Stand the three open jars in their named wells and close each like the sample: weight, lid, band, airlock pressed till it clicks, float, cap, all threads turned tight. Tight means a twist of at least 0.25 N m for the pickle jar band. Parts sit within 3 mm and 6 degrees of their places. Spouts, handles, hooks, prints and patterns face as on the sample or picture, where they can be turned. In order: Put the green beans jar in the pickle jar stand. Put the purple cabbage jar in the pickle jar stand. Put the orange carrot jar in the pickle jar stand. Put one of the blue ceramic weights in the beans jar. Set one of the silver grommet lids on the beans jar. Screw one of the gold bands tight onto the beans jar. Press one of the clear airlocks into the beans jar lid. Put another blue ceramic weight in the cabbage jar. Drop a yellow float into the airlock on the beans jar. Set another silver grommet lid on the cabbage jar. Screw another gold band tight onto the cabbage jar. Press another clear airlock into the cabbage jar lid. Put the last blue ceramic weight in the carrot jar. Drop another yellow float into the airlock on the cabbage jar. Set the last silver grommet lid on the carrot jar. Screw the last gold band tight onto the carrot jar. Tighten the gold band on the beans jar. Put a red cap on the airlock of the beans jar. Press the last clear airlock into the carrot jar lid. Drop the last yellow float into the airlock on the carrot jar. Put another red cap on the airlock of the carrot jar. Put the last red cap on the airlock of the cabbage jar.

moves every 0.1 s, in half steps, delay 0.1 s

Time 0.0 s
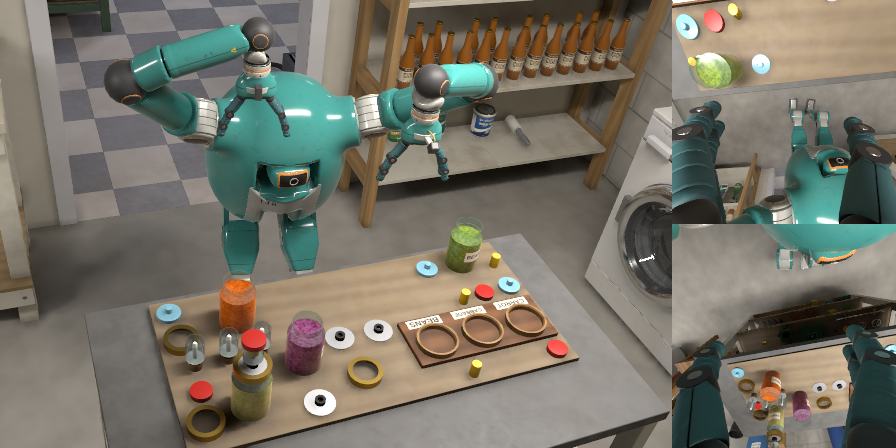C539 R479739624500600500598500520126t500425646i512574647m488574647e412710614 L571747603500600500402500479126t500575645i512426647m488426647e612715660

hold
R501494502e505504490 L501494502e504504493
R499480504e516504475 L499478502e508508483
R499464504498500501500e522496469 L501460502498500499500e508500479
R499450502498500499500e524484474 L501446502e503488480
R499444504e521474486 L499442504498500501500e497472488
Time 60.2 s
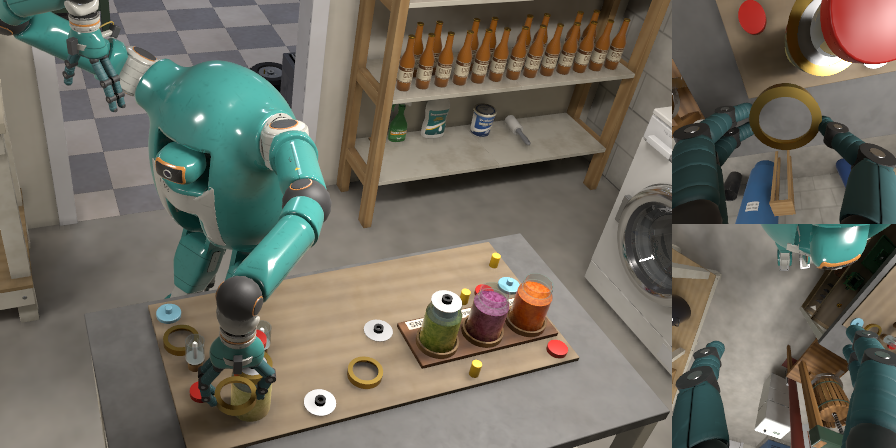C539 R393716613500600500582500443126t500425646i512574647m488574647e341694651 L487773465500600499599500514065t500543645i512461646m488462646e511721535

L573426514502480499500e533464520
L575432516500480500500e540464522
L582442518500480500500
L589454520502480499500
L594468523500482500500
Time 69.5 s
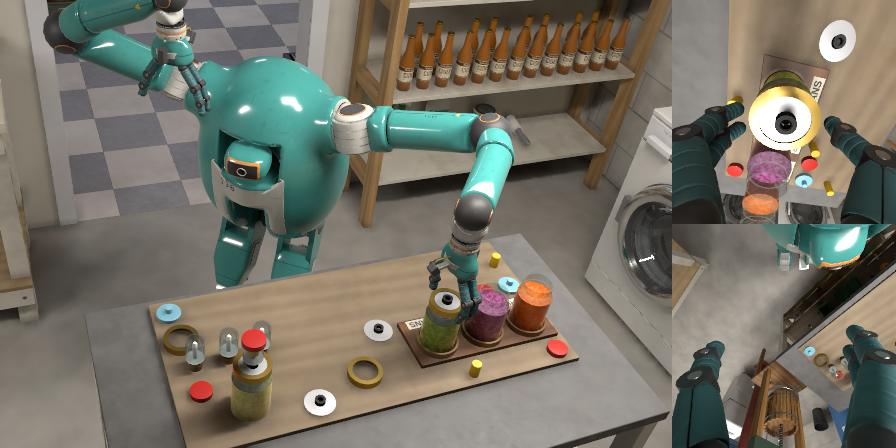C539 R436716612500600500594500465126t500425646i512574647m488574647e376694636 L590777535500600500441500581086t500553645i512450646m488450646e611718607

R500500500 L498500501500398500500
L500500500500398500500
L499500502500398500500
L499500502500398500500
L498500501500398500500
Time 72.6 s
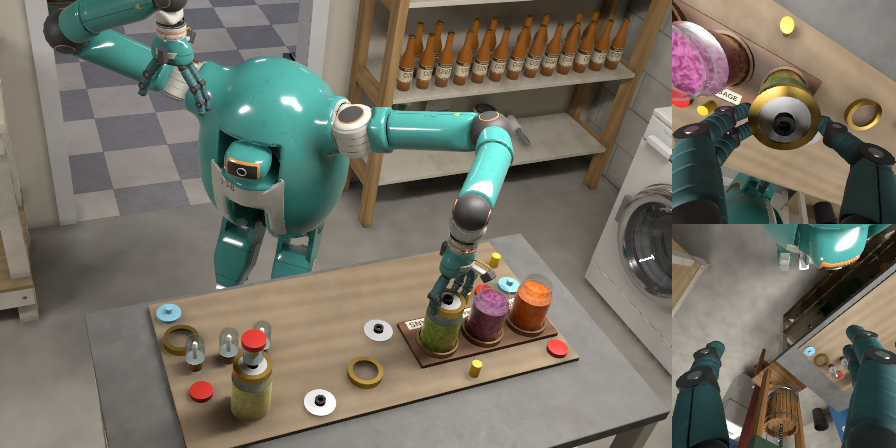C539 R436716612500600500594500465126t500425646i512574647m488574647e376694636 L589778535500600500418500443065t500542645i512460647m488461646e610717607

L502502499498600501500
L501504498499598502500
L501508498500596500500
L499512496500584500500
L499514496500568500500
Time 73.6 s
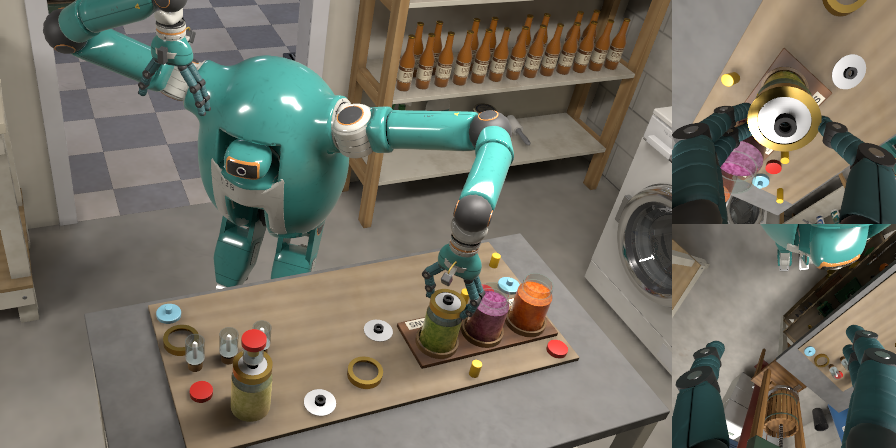C539 R436716612500600500594500465126t500425646i512574647m488574647e376695636 L590778535500600500419500559065t500542645i512460646m488461646e610717607

L499520496502530501500
L499520496502530499500
L497520497502530499500
L498520499502532501500
L498520499502532501500
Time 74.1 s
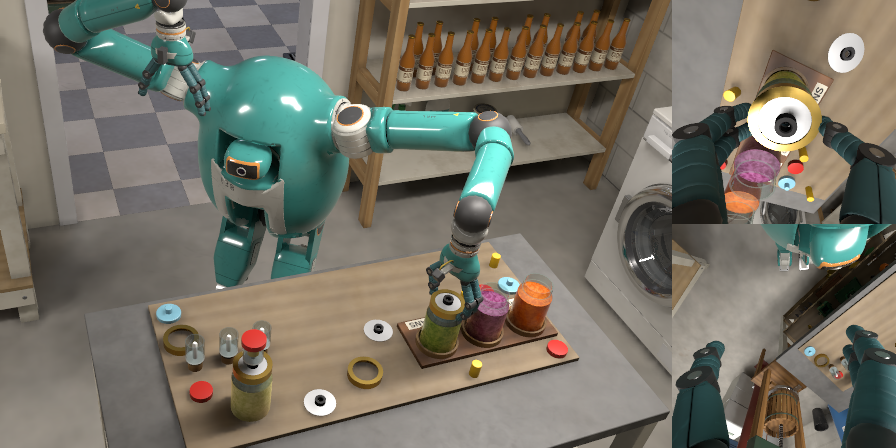C539 R436716612500600500594500465126t500425646i512574647m488574647e376695636 L590778534500600500438500578065t500542645i512460646m488462646e610717607

R501500496 L501502498500492500500
hold
R501500498
hold
hold
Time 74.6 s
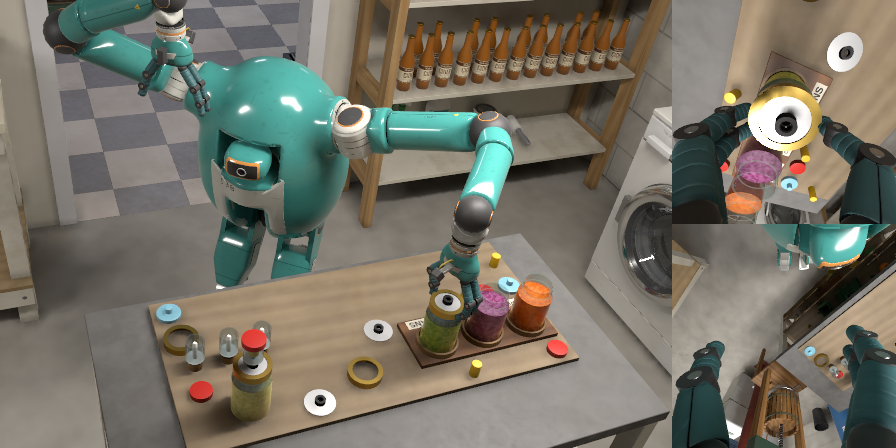C539 R436716612500600500594500465126t500425646i512574647m488574647e376695636 L590778534500600500436500577065t500543645i512460646m488462646e610717607

L501502498t500477496i500519497m500518497
L501500498t500494500i500505500m500504500
L501494498t500501500i500499500m500499500
L500482500t500502500i500497500m500497500
L500464500t500502500i500496500m500496500
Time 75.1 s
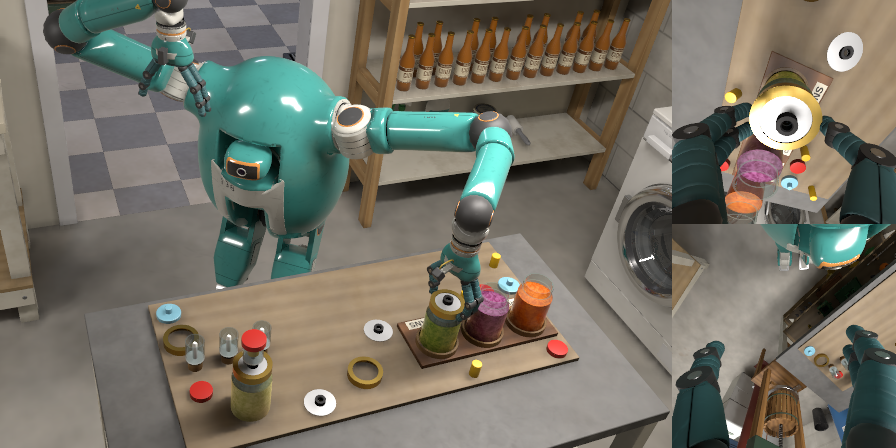C539 R436716612500600500594500465126t500425646i512574647m488574647e376695636 L590778534500600500436500577069t500546645i512459647m488461646e610717607

L500454500t500504500i500495500m500493500
L500470500t500505500i500492500m500491500
L500490500i500494500
hold
hold
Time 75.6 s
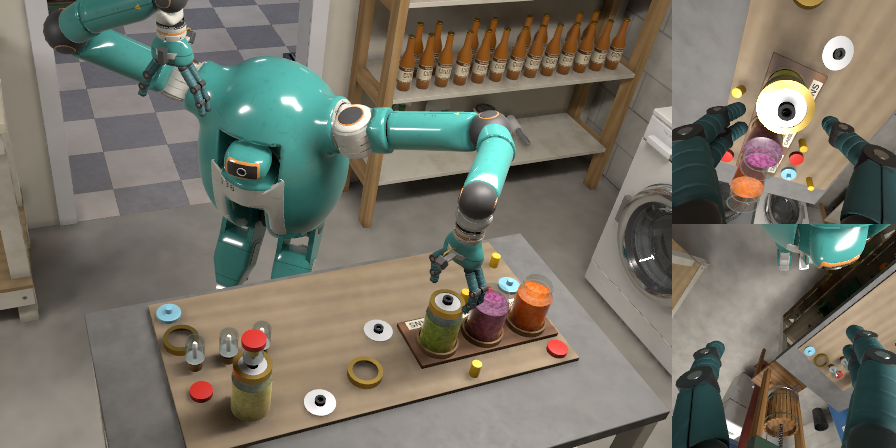C539 R436716612500600500594500465126t500425646i512574647m488574647e376694636 L590770534500600500435500576083t500551645i512450647m488451646e610717607

hold
hold
hold
L499502498
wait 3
L498494501t500489500i500508500m500509500
L494486500t500486500i500512500m500512500
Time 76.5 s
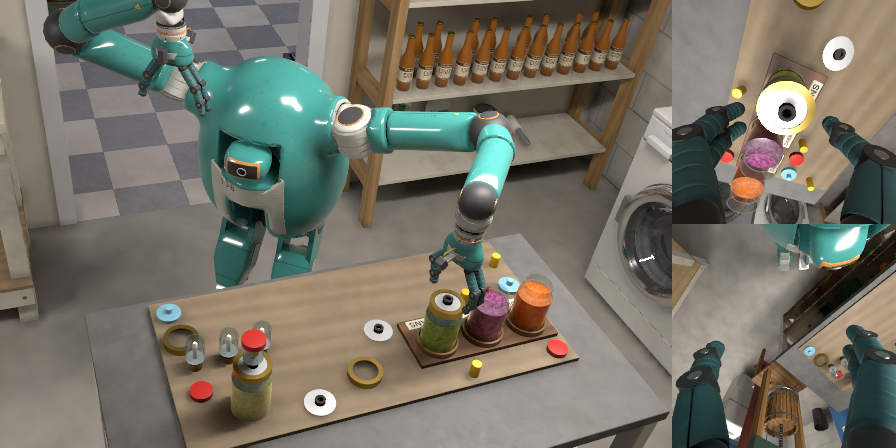C539 R436716612500600500594500465126t500425646i512574647m488574647e376694636 L590770534500600500435500576083t500551645i512451647m488451646e610717606

L474486497i500512500m500512500
L454490492500498500500t500498500i500503500m500504500
L432498488502496499500t500487498i500511499m500512499
L415504485502494499500t500496500i500504500m500504500
L404508484500494500500t500484497i500513498m500512498
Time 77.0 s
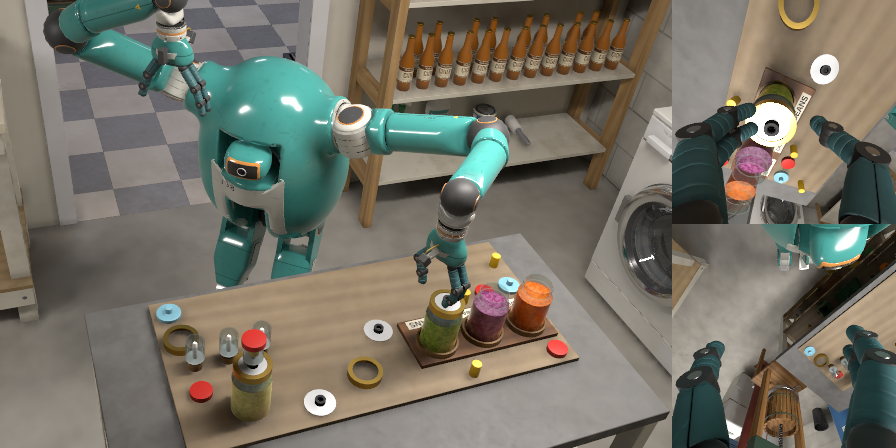C539 R436716612500600500594500465126t500425646i512574647m488574647e376694636 L579768532500600500434500575051t500534645i512465646m488466646e608718602

L399510483500494500500t500505501i500498500m500496500
L399514483500494500500
L397516484500494500500e462510442
L397516484500494500500e454506442
L397514484500494500500
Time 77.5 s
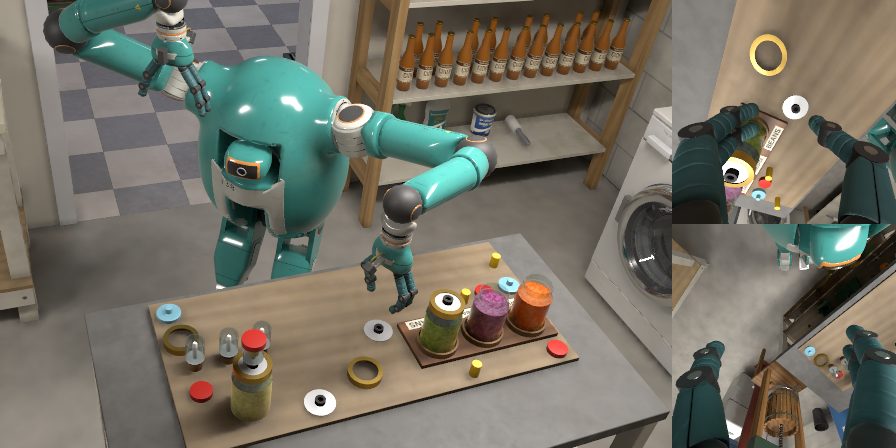C539 R436716612499600500594500465126t500425646i512574647m488574647e376694636 L552771528500600500430500571054t500536645i512465646m488464646e600721587

L399520483500494500500i500499500
L399516483498494501500
L399520483500494500500
L397520484501494502500
L399520483501494502500
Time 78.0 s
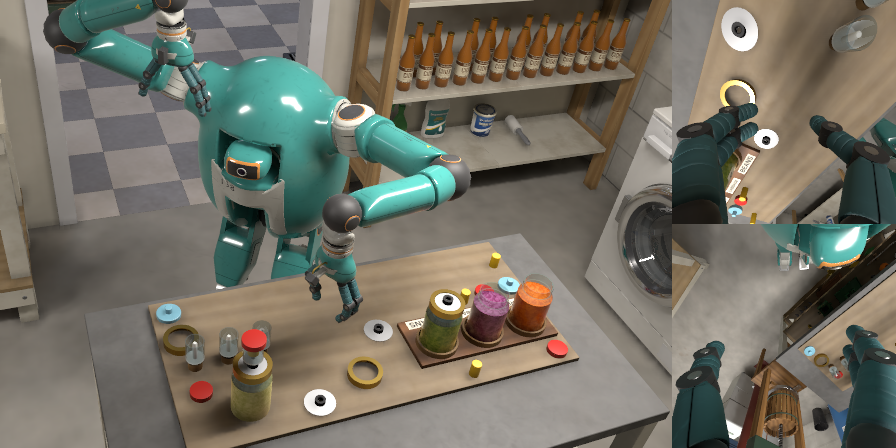C539 R436716612499600500594500465126t500425646i512574647m488574647e376694636 L524776524501600501426500567056t500537646i512464646m488464646e584725572

L399520483498494501500
L399522483498494501500
L399522483500494500500
L400524485500494500500e409508472
L402526485500494500500
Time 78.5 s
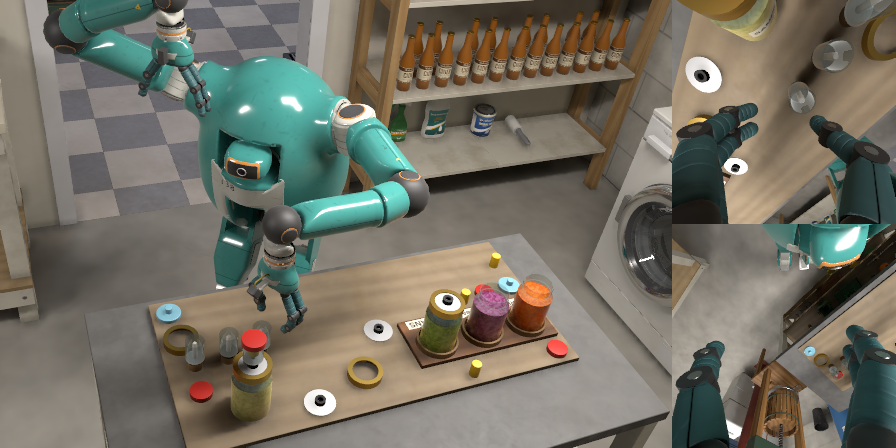C539 R436716612499600500594500465126t500425646i512574647m488574647e376694636 L497782519500600501422500562056t500537646i512464646m488464646e562729560

L415524487498494501500
L432522488498494501500
L452518493
L469518494500498500500
L484510496
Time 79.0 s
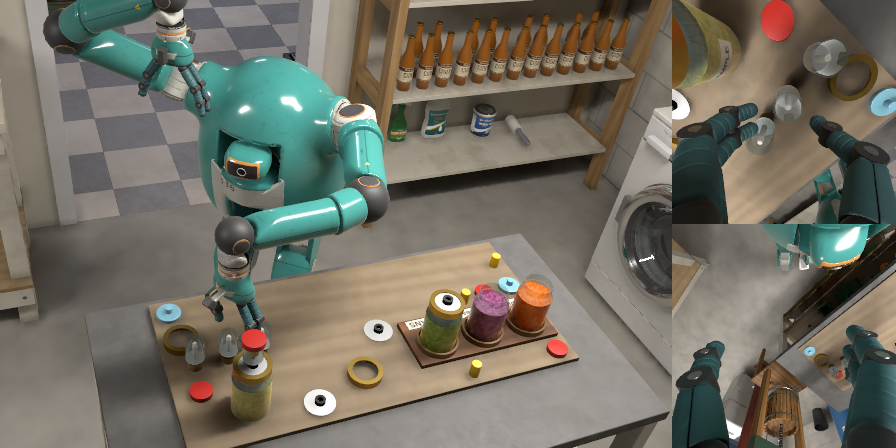C539 R436716612500600500594500465126t500425646i512574647m488574647e376694636 L478788516501600500419500559056t500537646i512464646m488464646e542732557

L496504499
hold
hold
L501516502499498502500t500496500i500504500m500504500
L499530504t500495500i500505500
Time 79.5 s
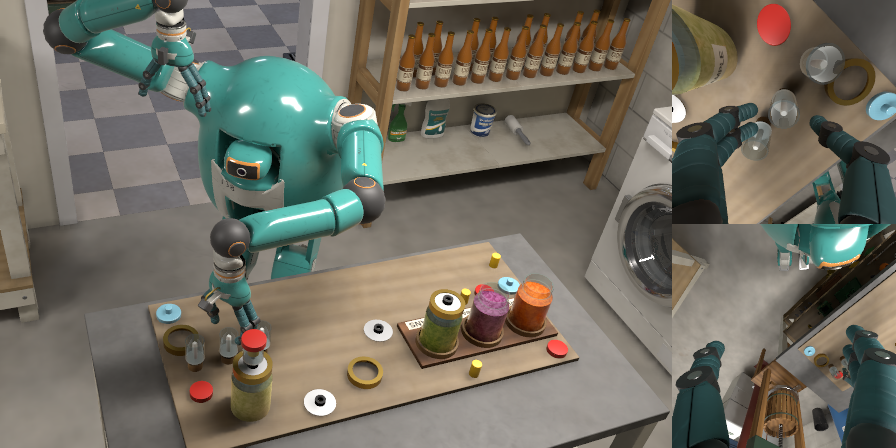C539 R436716612500600500594500465126t500425646i512574647m488574647e376694636 L477790516500600500419500558055t500536646i512465646m488464646e540733557

L499536504t500495500m500505500
L498532501t500495500i500505500m500504500
L500524500t500495500i500505500m500504500
L500514500t500495500i500505500m500504500
Lt500495500i500505500m500504500
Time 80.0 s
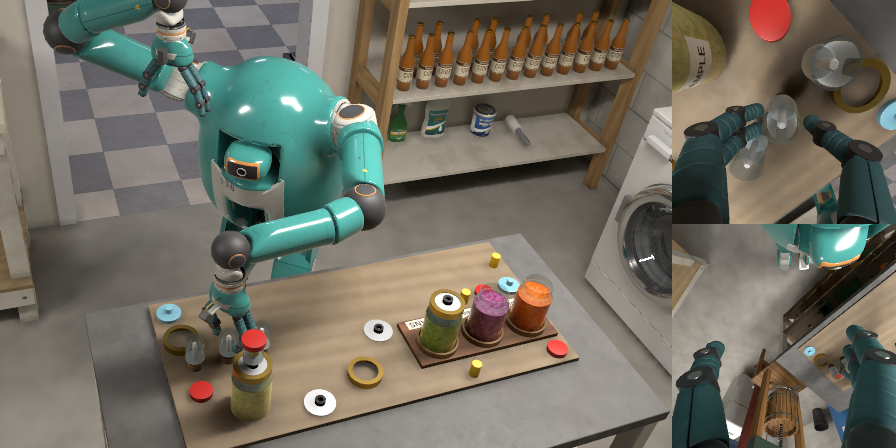C539 R436716612500600500594500465126t500425646i512574647m488574647e376695636 L477797517500600500418500558040t500528646i512472646m488471646e541737556

L500502500t500495500i500505500m500504500
Lt500495500i500505500m500504500
Lt500499500i500499500m500504501
Li500499500m500504501
L500498500t500491497i500507498m500505499
L500492500t500475490i500519494m500516494
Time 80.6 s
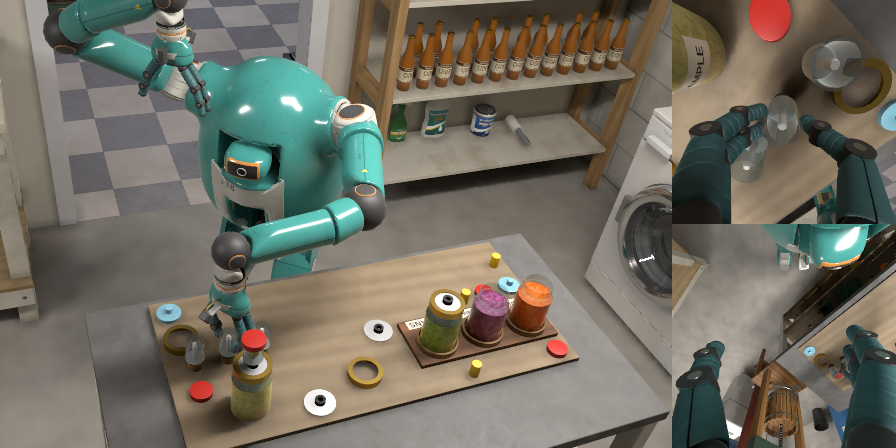C539 R436716612500600500594500465126t500425646i512574647m488574647e376694636 L477797517500600500418500558034t500526646i512474647m488475647e541737556

L500482500t500468485i500524491m500522491
L500464500500496500500t500471487
L504446501500492500500i500524492m500522492
L513428502500486500500t500472487
L526416505500482500500
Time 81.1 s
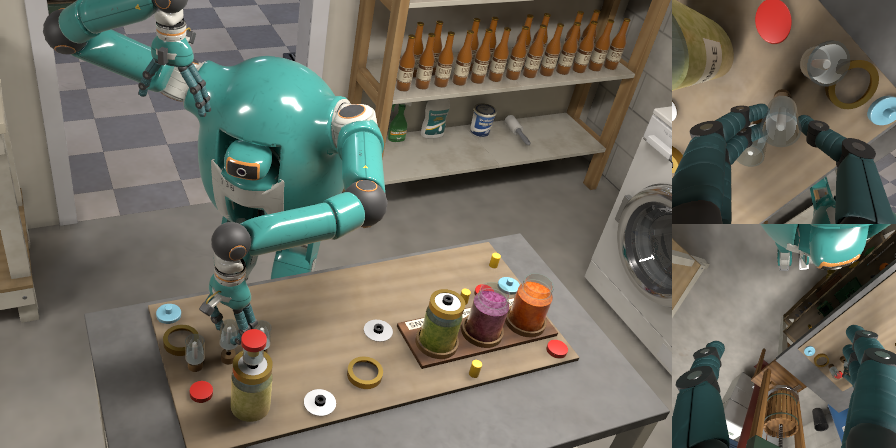C539 R436716612500600500594500465126t500425646i512574647m488574647e376694636 L477790517500600500417500556029t500522645i512476646m488476646e541734557

L546412508500482500500
L564416511502482499500
L579428513502482499500
L590442516500482500500
L596452516500480500500
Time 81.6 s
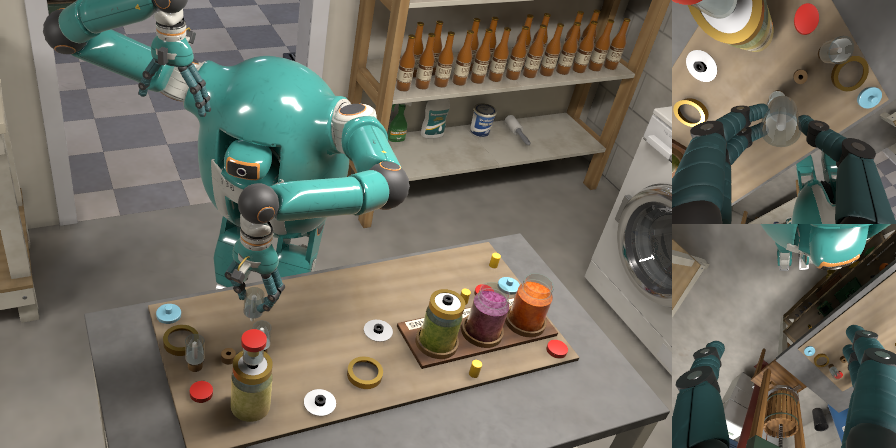C539 R436716612500600500594500465126t500425646i512574647m488574647e376695636 L491768519500600500409500541029t500522645i512476646m488476646e553723560

L601458517502480499500
L603466516502482499500
L605472517500482500500
L607478517500480500500e580486548
L607480517502480499500e573486550
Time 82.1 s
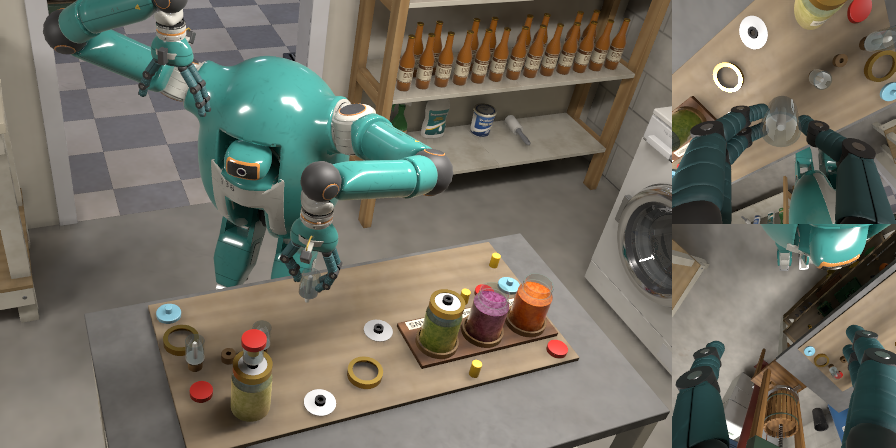C539 R436716612500600500594500465126t500425646i512574647m488574647e376695636 L518757523499600499403499524029t500522645i512476646m488476646e575719568

L607484517502482499500
L607490517501482498500
L607494517499482498500
L607492517500482500500
L609494518500480500500
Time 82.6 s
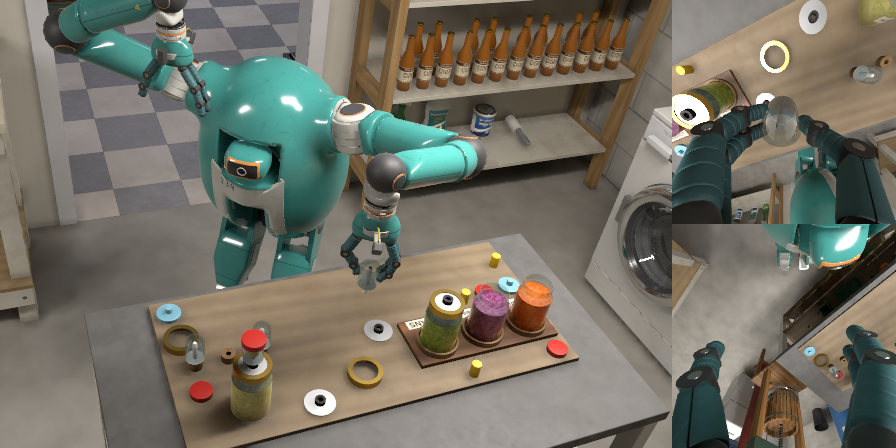C539 R436716612500600500594500465126t500425646i512574647m488574647e376694636 L547754528500600499400500507029t500522645i512476646m488476646e594717583

L609498518500480500500
L607504517500482500500
L604506516502482499500
L592508515502482499500
L574510512499482498500
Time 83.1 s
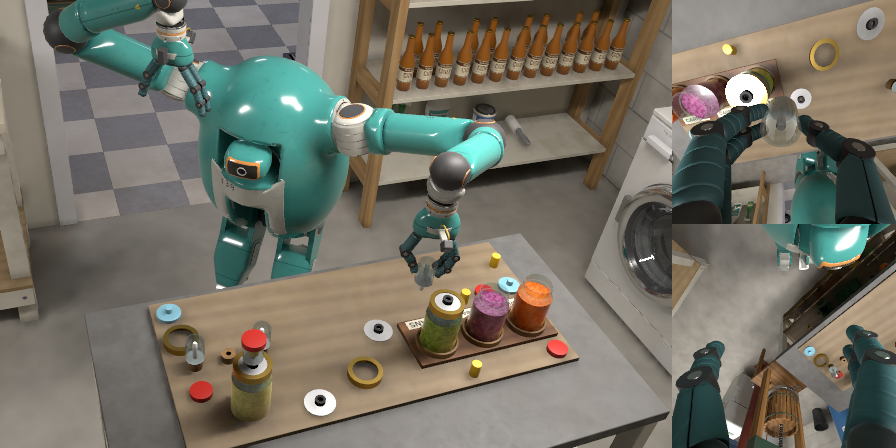C539 R436716612500600500594500465126t500425646i512574647m488574647e376694636 L576753533499600500401499489029t500522645i512476646m488476646e606717598

L552512508499484498500
L535512505500488500500
L517508501500494500500
hold
hold
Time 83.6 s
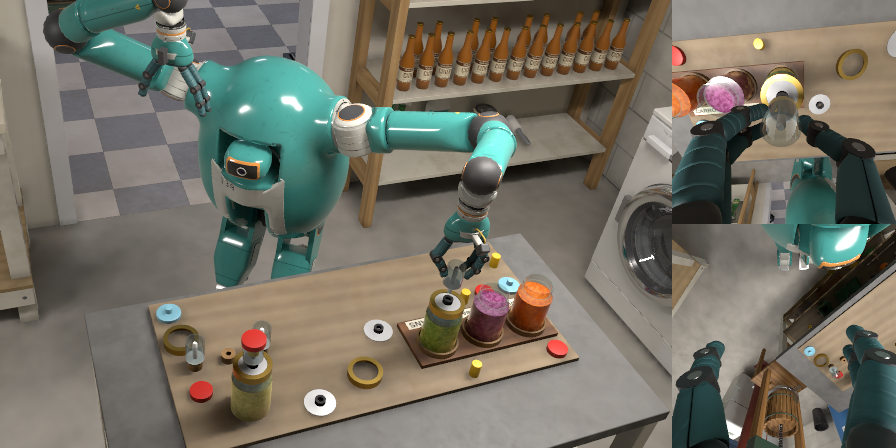C539 R436716612500600500594500465126t500425646i512574647m488574647e376694636 L589756535500600500403499477029t500522645i512476646m488476646e609716605

hold
hold
L498506501499500496500
L498514499498500494500
L498520499t500473488i500524491m500523491
L499520498
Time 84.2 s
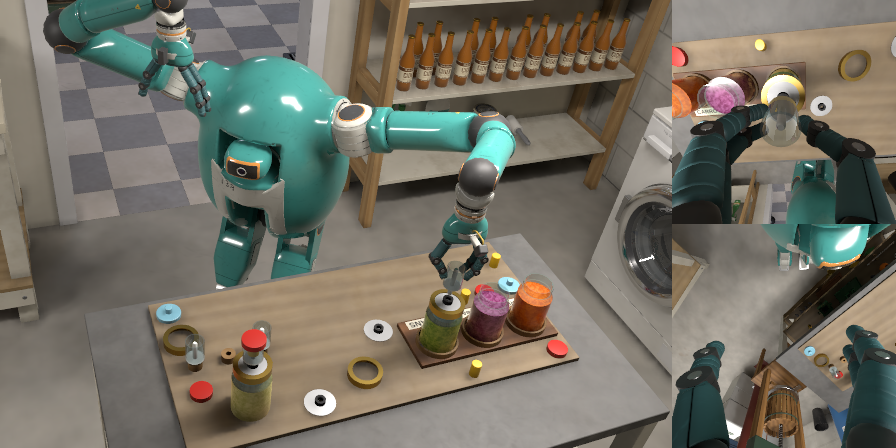C539 R436716612500600500594500465126t500425646i512574647m488574647e376694636 L589758534502600499403502477029t500522645i512476646m488476646e609716605

L500520500
L500520500
L500518500
L500516500
L500514500
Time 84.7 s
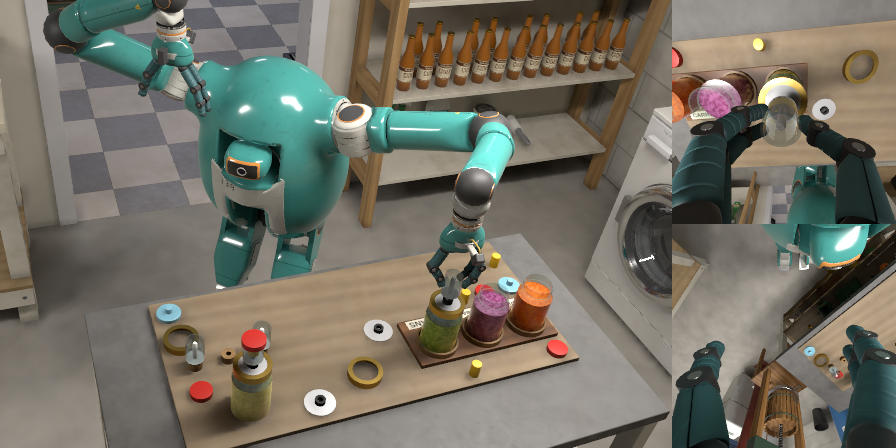C539 R436716612500600500594500465126t500425646i512574647m488574647e376694636 L589763534502600499403502477029t500522645i512476646m488476646e610717606

L500514500
L500518500t500469485i500527490m500525490
L500522500t500465482i500530488m500528488
L502526499t500462479i500532486m500531486
L502526499502500499500t500462478m500529488
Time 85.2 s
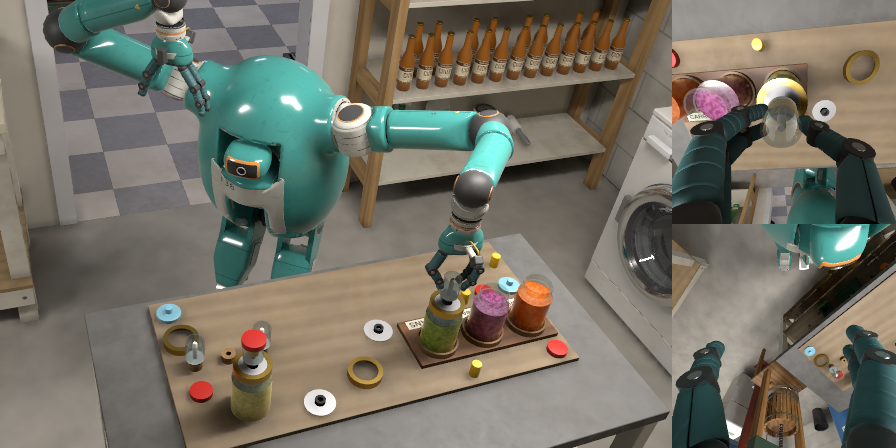C539 R436716612500600500594500465126t500425646i512574647m488574647e376694636 L588765534502600498403502477028t500522645i512476646m488477645e610716606

L502526499
L502522499i500532487
L502512499
L502502499
L502500499
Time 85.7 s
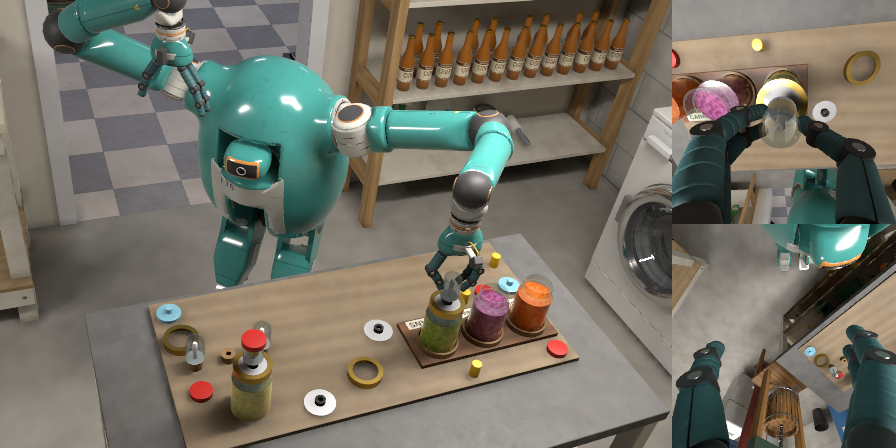C539 R436717612500600500594500465126t500425646i512574647m488574647e376695636 L588765534503600498403502477028t500521644i512476646m488476645e610717606

hold
hold
hold
L502500499t500471486i500525491m500523492
L502496499t500489496i500509498m500508498
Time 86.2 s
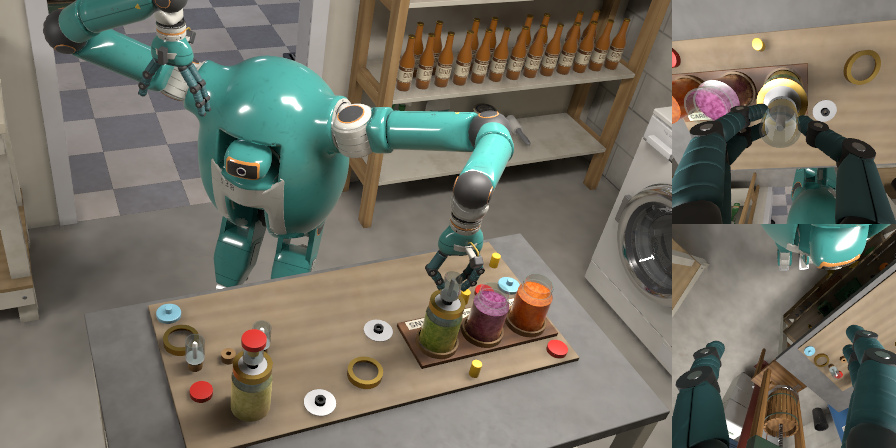C539 R436716612500600500594500465126t500425646i512574647m488574647e376694636 L588765534503600499403502477028t500521644i512476646m488476646e610717606

L500490500t500501500i500499500m500499500
L500480500t500502500i500498500m500498500
L498462501t500502500i500497500m500497500
L494448502t500503500i500496500m500497500
L474442503t500510500i500492500m500492500
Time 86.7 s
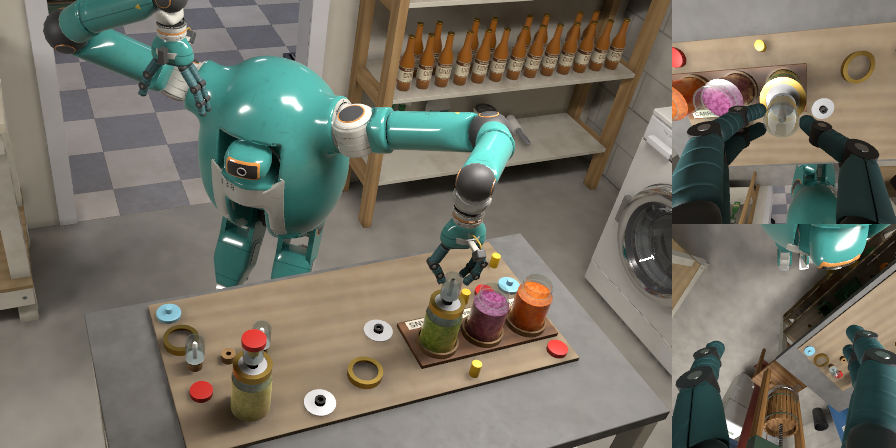C539 R436716612500600500594500465126t500425646i512574647m488574647e376694636 L588759534502600499403502477035t500525645i512473647m488473646e609716605

L451444502i500494500m500494500
L422468504
L402496506
L396516507t500501501
L395526505e475498465
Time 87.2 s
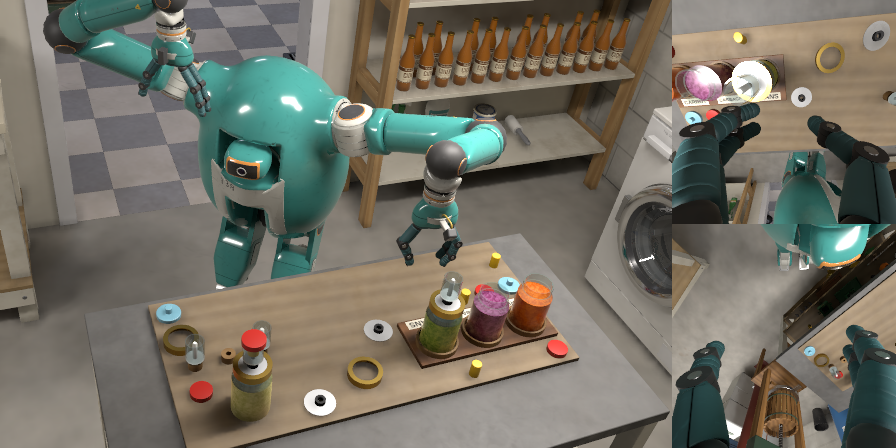C539 R436716612500600500594500465126t500425646i512574647m488574647e376694636 L570750536503600499403502477051t500534645i512467646m488467646e606716598

L397532505
L398534507
L400538506
L402542506
L402542506501498502500
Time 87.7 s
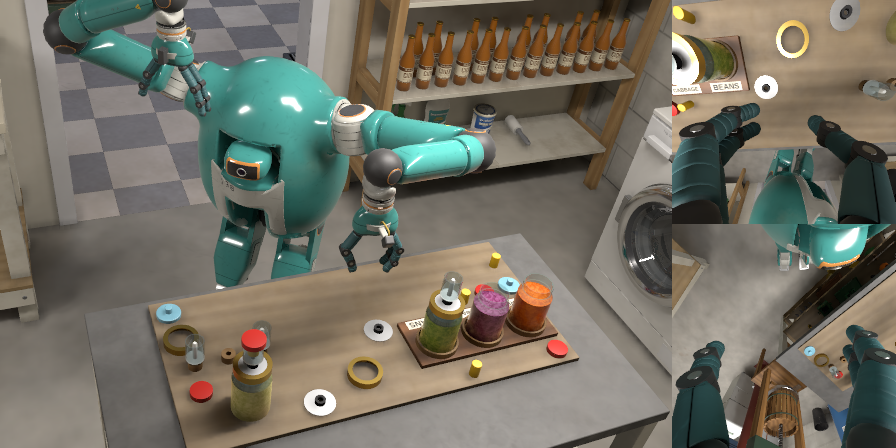C539 R436716612500600500594500465126t500425646i512574647m488574647e376695636 L543759537503600499403502477051t500535646i512466646m488467646e598717587

L402542506
L402544506501500502500
L404544505
L404544505
L404544505e433514455
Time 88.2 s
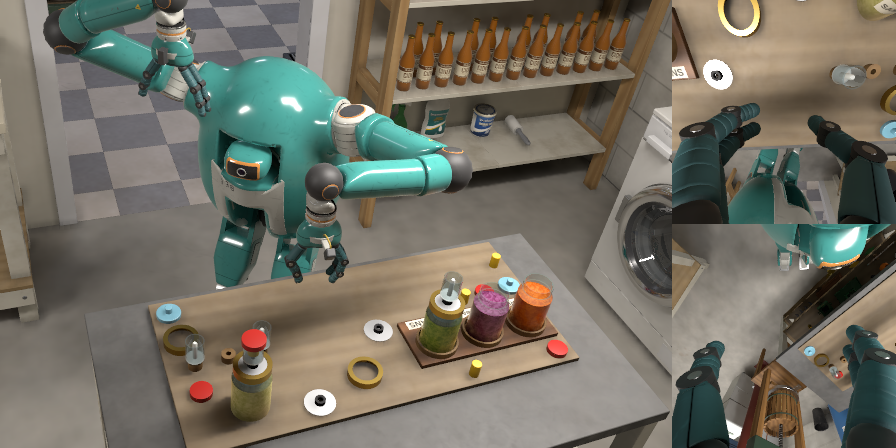C539 R436716612499600500594500465126t500425646i512574647m488574647e376695636 L514772539502600499403502476051t500535646i512466646m488467646e580722570

L402544506e428514459
L402544506e424518462
L402544506e419520465
L404546505
L402542506
